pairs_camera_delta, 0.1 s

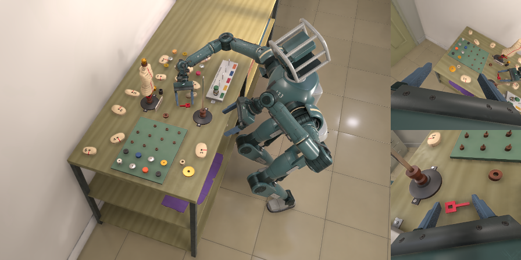R -59 -152 2120, 9 99 8, -99 10 -7, 74. L 128 -32 1542, -74 43 52, -1 -78 62, 110. Base. Camera 1585, 0 -62 -78

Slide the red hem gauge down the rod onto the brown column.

R: position x=+0 y=+4 z=+5 rotation rx=+0.0 ry=+0.0 rz=+0.1 | L: position x=+0 y=+0 z=+0 | base forward=+0 left=+0 turn_left=+0.0
